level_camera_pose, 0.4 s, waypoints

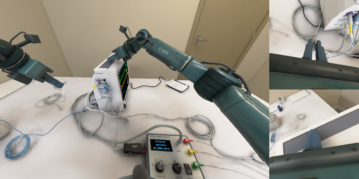R -131 146 504, -82 48 31, 35 0 94, 0. L -301 188 312, 15 86 48, 92 6 -39, 10. Base. Camera 423, 0 57 82, 100 0 0
R467537376418548531535500594000 L425547328515586548592506461010 B500500500

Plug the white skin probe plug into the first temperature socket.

L452540324495585552599511491000
